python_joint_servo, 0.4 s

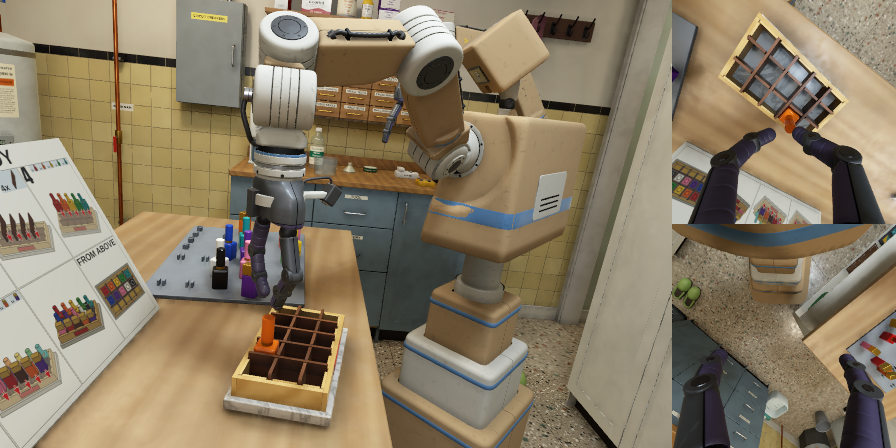R joints 162 -20 -115 72 -50 77 106, 279 51 1140, 0 0 -100, 0 100 0, 126, tips 0 -74 146, 0 74 147. L joints 33 132 -78 67 -68 47 29, -31 742 983, 0 0 -100, -98 19 0, 18, tips 0 18 146, 0 -17 146. Torso joints 436. Base. Camera -418 1071 1223, 64 -72 -27, -73 -68 10
right.servo_j([2.829, -0.349, -2.009, 1.258, -0.879, 1.341, 1.858])
right.gripper.move(0.126)
right.move_thumb(0.000, -0.074, 0.146)
right.move_index(0.000, 0.074, 0.147)
left.servo_j([0.577, 2.296, -1.354, 1.174, -1.179, 0.813, 0.510])
left.gripper.move(0.018)
left.move_thumb(0.000, 0.018, 0.146)
left.move_index(0.000, -0.017, 0.146)
torso.move(0.436)
base.move(0.000, 0.000, 0.000)

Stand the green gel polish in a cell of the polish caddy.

right.servo_j([2.829, -0.352, -2.009, 1.256, -0.879, 1.342, 1.859])
left.servo_j([0.621, 2.459, -1.085, 1.612, -1.249, 0.694, 0.899])
left.gripper.move(0.020)
left.move_index(0.000, -0.018, 0.147)
